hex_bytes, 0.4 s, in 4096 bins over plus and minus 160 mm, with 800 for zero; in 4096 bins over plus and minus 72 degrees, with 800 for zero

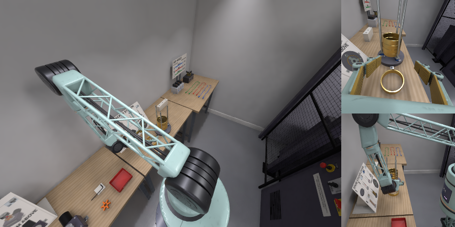R -173 854 616, 61 48 63, 72 0 -69, 126. Camera 987, 0 70 72, 100 0 0

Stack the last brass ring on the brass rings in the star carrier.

5647C886E8D6800778486
